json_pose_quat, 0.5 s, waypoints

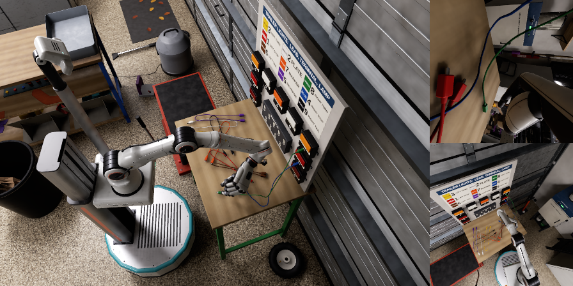R 554 -44 60, -83 2 -56, -3 -100 0, 8, tips 21 46 176, 22 87 178, 9 62 106, -14 57 94, -31 56 84. Base. Camera 557 -707 1564, -2 53 -85, 100 -5 -5
{"arm": {"position": [0.554, -0.044, 0.060], "rotation": [0.007, -0.883, 0.012, 0.469], "gripper": 0.008, "thumb": [0.021, 0.046, 0.176], "index": [0.022, 0.087, 0.178], "middle": [0.009, 0.062, 0.106], "ring": [-0.014, 0.057, 0.094], "little": [-0.031, 0.056, 0.084]}, "base": [0.000, 0.000, 0.000]}

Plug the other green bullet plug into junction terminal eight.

{"arm": {"position": [0.552, -0.044, 0.042], "thumb": [0.021, 0.045, 0.176], "ring": [-0.014, 0.057, 0.093], "little": [-0.030, 0.056, 0.085]}}
